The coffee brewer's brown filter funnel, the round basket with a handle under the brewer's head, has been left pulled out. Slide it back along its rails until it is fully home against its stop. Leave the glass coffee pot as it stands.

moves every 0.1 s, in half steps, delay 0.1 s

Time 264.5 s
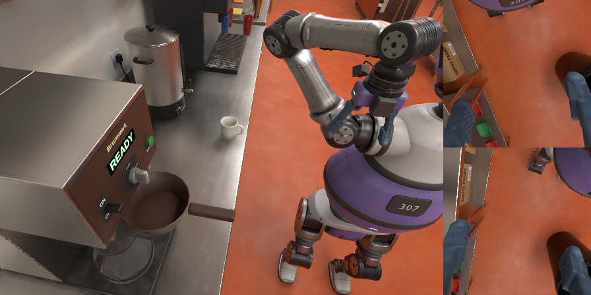C546 R581597355500600500598500482100e547567424 L640587326500600500598500482100e716554340

hold
R497500495500502502500
R489500490497508504496e493502493
R477502480495516507500e493502491
R465504466490524513496e491502482
R458504459489528516500e493500481
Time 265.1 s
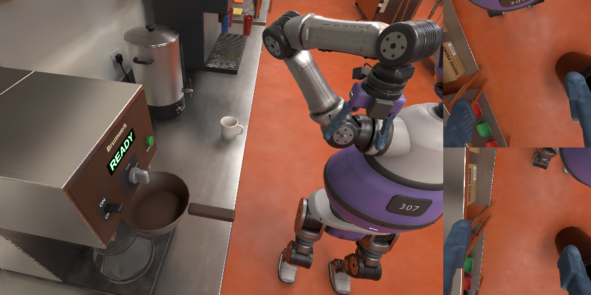C546 R577597352495600497596504473093e547567423 L640587326500600500598500482100e716554340

R456504458489530516497e504492487
R456504460487530518500e510488491
R456504462487530518497e499494484
R454506462489530516500e496498477
R452506460487530516497e505492481
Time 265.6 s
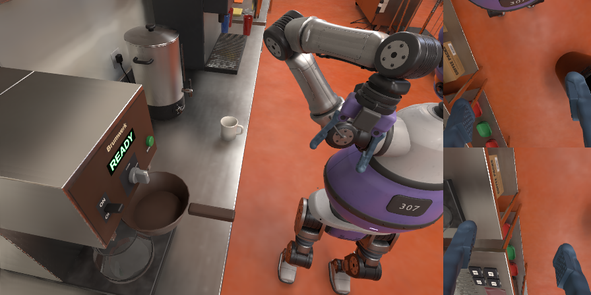C546 R563599339476597490581514444086e546565416 L640587326500600500598500482100e716554340

R454506462487530518500e501492480
R455508466489530518497e494498475
R453510466487530516500e496498475
R451510466487530516496e492502472
R450512469489530516500e493502470
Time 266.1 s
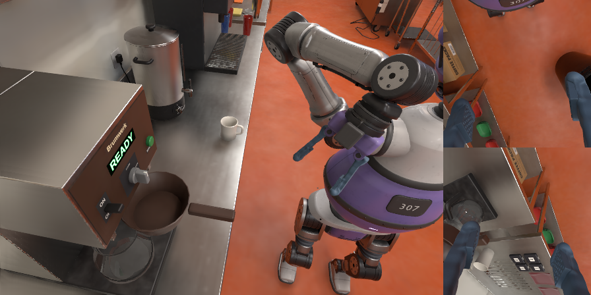C546 R551601330459591489561518423077e546564411 L640587326500600500598500482100e716554340

R450514471489530516497e495500471
R450514471487530518500e499498471
R450516473487530518497e497500471
R451518478489530516500e497502471
R451520480489530516497e495502469
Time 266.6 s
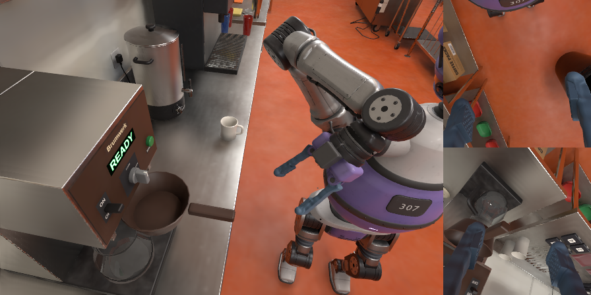C546 R537605322443582494532516407070e544564403 L640587326500600500598500482100e716554340

R448520481487530518500e495504471
R450522486487530518496e493508470
R451526490489530516500e491510470
R450530494489530516500e492508472
R454528498489528516500
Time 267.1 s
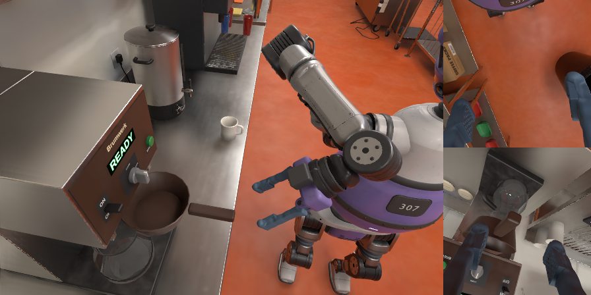C546 R522613318429570506498507400063e542566392 L640587326500600500598500482100e716554340

R461526502489524514497
R471520501492518511500
R482514501495512507500
R491506503
R498502502
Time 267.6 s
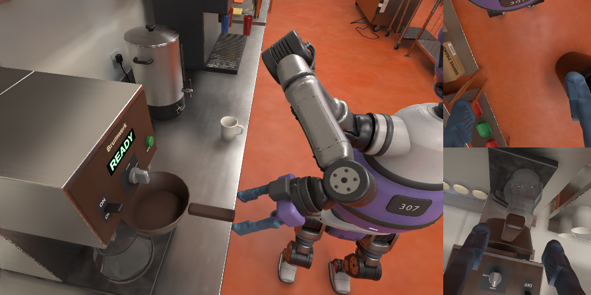C546 R514617318424564513483500402060e542567389 L640587326500600500598500482100e716554340

R500500500500500500500
hold
R502500500500500500497
R493508503
R483520507500500500494
R470532511
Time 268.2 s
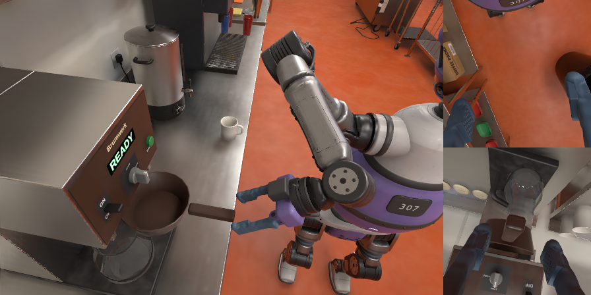C546 R514618319424564513482500402057e542567389 L640587326500600500598500482100e716554340

R461538514
R466534511500498500500
R477522506
R488510502
hold
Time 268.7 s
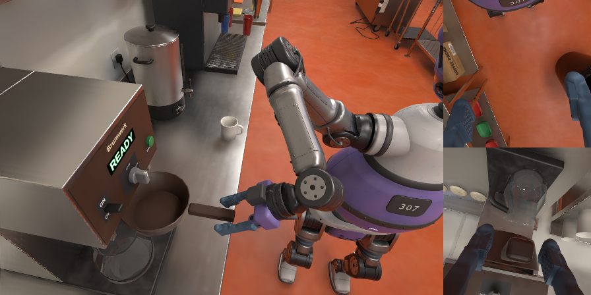C546 R505627322424564513483500401052e537572392 L640587326500600500598500482100e716554340

hold
R500500500500500500460
R500500502500500500460
R500500500500500500460
R500500500500500500460
R500500500500500500470
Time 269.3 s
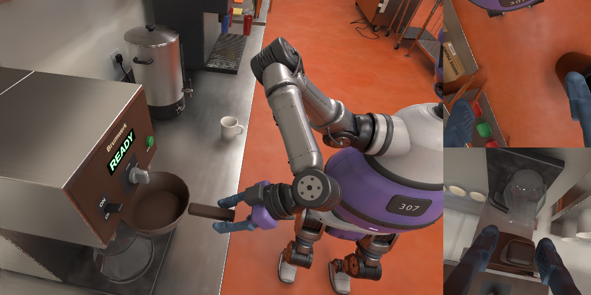C546 R505627322424564513483500401024e537572392 L640587326500600500598500482100e716554340

hold
R498500502
R488500502
R471500505
R443500511
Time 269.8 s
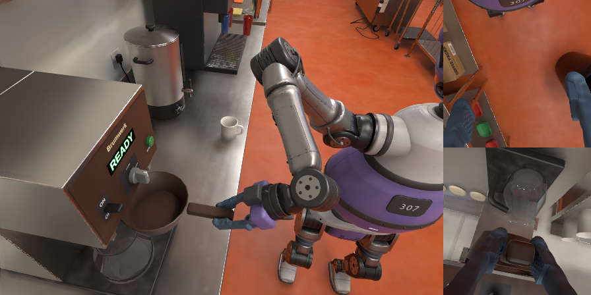C546 R503627322424564513483500401023e536572392 L641587326500600500598500482100e716554340

R423500514
R417500515
R416500515
R416500515
R419500513
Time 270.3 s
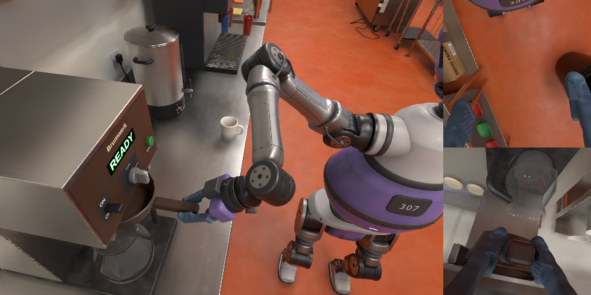C546 R480627326425564513484500401023e531578398 L641587326500600500598500482100e716554340

R427500510e483522503
R440500508e486520502
R452500506
R463500504
R475500502
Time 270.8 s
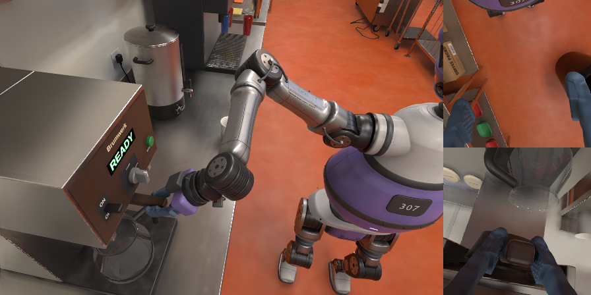C546 R466627329425565513484500401023e528582399 L640587326500600500598500482100e716554340

R482500501
hold
hold
R490500500
R496500501500500502529
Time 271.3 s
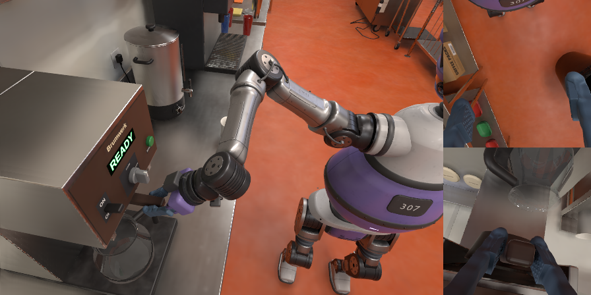C546 R465627329425565513484500401023e528583399 L641587326500600500598500482100e716554340

R498500502
hold
hold
hold
hold
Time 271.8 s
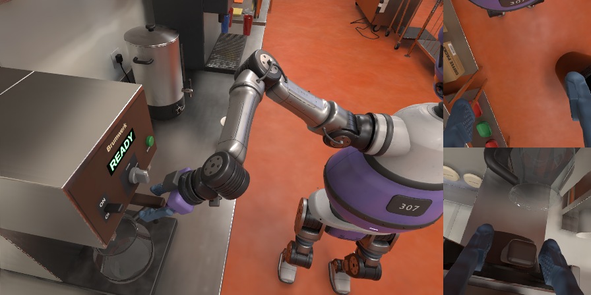C546 R465627329424564512484500401052e528583399 L640587326500600500598500482100e716554340

R504500499
R512496498
R525490496500500500503
R548482492
R567474487500500500505
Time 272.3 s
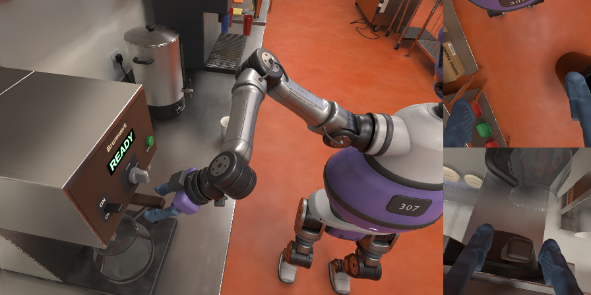C546 R471625328424564512484500401055e529580399 L640587326500600500598500482100e716554340

R575470486
R575474488
R569478489
R557482489500502498503
R540486492
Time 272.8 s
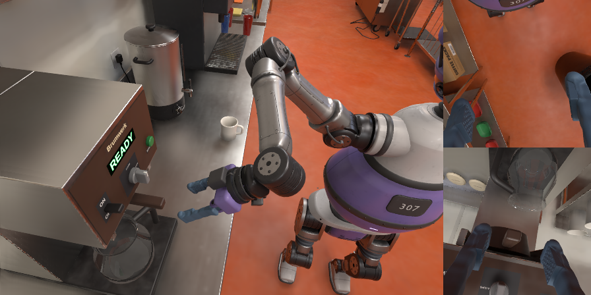C546 R489618325424564512484499401060e534574398 L640587326500600500598500482100e716554340

R523492496e503498496
R511498498
hold
hold
hold
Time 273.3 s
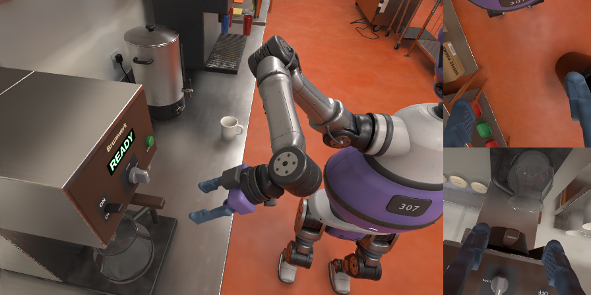C546 R493617324425564513483500401060e536572396 L640587326500600500598500482100e716554340

hold
hold
hold
hold
hold
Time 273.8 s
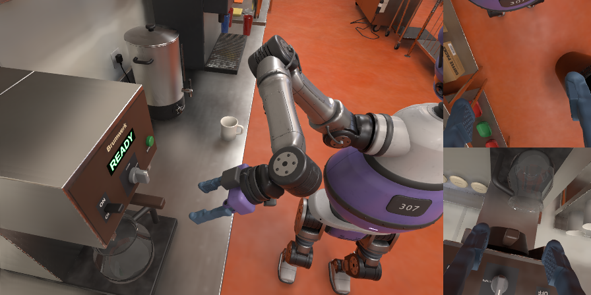C546 R493617324425564513483500401060e536572396 L640587326500600500598500482100e716554340

hold
hold
hold
hold
hold
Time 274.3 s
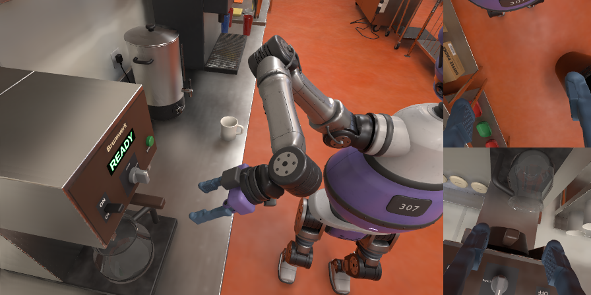C546 R493617324425564513483500401060e536572396 L640587326500600500598500482100e716554340

done
